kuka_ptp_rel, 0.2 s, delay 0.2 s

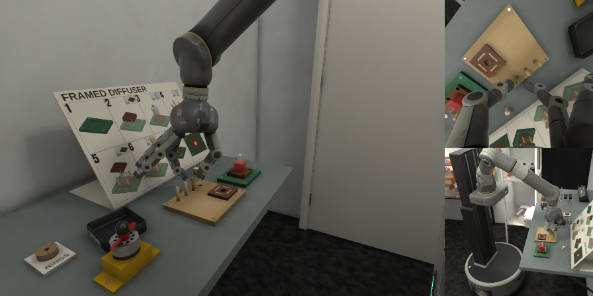R joints 49 50 49 101 -57 56 -55, 619 -106 66, 5 8 -100, 52 85 10, 18, tips 0 -22 176, 30 125 157, 0 19 178, -30 125 157. Torso joints 765. Camera 179 242 306, 66 -68 -31, -73 -69 -2

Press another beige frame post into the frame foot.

PTP_REL {A1 -0.07, A2 0.11, A3 -0.09, A4 -0.03, A5 -0.03, A6 -0.10, A7 0.06}
GRIP(18.1)
